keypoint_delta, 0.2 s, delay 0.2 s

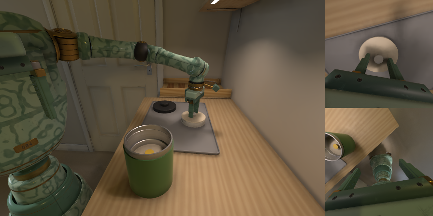R -230 115 174, 0 100 0, -56 0 -83, 110. L 144 337 622, 0 100 -1, -56 0 -83, 50. Camera 392, -1 45 89, 100 2 0

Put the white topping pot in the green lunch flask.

R500500500499500500499500500 L500503500500499500500499500
